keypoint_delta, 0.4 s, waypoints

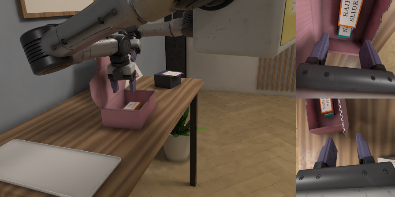R -111 222 1196, -19 70 -69, -96 2 29, 40. L -109 286 925, 4 99 15, 96 0 -28, 62. Base. Camera 1207, -2 34 94, 100 5 0

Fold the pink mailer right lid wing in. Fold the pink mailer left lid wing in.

L419454319509458603551458591
